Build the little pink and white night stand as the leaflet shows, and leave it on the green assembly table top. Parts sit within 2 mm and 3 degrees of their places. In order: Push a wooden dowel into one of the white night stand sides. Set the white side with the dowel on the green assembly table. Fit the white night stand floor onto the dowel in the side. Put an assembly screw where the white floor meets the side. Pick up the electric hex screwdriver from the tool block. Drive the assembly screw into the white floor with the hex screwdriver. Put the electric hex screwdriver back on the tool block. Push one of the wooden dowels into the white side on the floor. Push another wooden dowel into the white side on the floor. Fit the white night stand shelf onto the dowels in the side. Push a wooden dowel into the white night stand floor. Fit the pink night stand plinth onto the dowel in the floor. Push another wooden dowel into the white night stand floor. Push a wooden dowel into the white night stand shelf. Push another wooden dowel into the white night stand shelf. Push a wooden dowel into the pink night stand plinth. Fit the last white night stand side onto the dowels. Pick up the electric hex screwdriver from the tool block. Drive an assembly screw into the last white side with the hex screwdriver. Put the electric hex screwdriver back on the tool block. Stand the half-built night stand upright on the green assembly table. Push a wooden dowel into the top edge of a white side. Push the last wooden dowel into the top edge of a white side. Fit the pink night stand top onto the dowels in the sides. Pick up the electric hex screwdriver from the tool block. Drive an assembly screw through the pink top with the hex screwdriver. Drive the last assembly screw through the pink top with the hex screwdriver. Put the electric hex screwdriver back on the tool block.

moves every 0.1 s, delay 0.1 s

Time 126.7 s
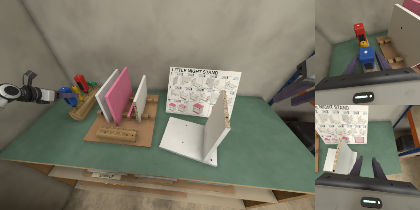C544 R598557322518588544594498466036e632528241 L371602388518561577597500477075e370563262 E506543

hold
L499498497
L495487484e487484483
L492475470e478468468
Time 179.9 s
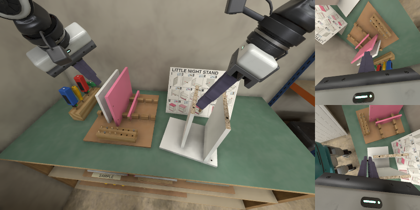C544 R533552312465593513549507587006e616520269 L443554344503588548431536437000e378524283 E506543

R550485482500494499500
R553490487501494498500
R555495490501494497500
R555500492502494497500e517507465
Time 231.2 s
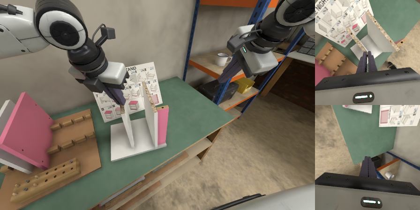C544 R559557352502587548481453586000e619529289 L464569333507594534597501477006e394514272 E485543

L500514499
L500512499
hold
hold
L500506499
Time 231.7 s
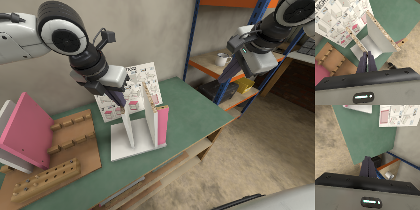C544 R559557352502587549481453586000e619529289 L464570333508593535597501477006e394515272 E485543

L500502499498500500510
L501501499
L501500499
hold
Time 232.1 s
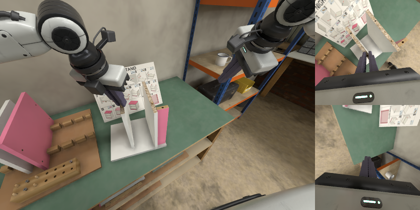C544 R559557352502587548481453586000e619529289 L464570332507594534597500478016e394515272 E485543

L500499500
L500492500
L500486500
L500489500
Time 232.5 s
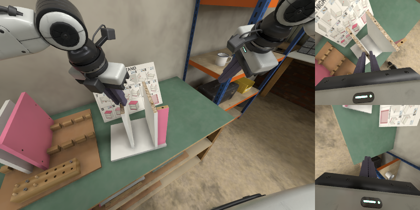C544 R559556352502587548481453586000e619529289 L464567332508594534597500477016e395513272 E485543

hold
hold
L500500500500500500484
L500500500
hold
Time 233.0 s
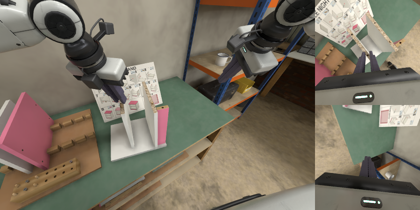C544 R559557352502587548481453586000e619529289 L464566332508594534597500477012e395513272 E485543

hold
L500501500
L500507500
L500513500
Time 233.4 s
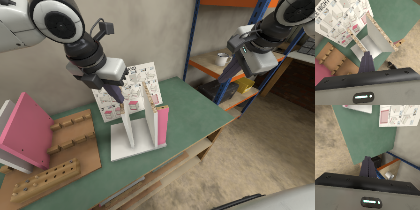C544 R559557352502587548481453586000e619529289 L464566332508594534597500477000e395513272 E485543

L500516500
L499519500
L499526500e499507501
L499529500
